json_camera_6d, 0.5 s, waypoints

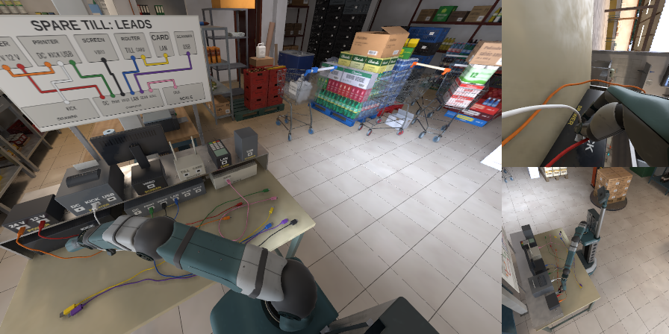R -703 305 729, -38 5 92, -86 33 -38, 0, tips 16 39 125, 17 55 126, 6 39 69. Base. Head -28 42. Camera 766, 0 -74 -67
{"arm": {"position": [-0.703, 0.305, 0.729], "rotation": [0.324, 0.942, 0.085, -0.864, 0.332, -0.379], "gripper": 0.000, "thumb": [0.016, 0.039, 0.125], "index": [0.017, 0.055, 0.126], "middle": [0.006, 0.039, 0.069]}, "base": [0.000, 0.000, 0.000], "head": [-0.490, 0.734]}

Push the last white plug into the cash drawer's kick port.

{"arm": {"position": [-0.703, 0.297, 0.733], "rotation": [0.315, 0.945, 0.085, -0.869, 0.324, -0.373], "gripper": 0.000, "thumb": [0.016, 0.050, 0.121], "index": [0.018, 0.047, 0.123], "middle": [0.006, 0.035, 0.075]}, "base": [0.000, 0.000, 0.000], "head": [-0.490, 0.734]}
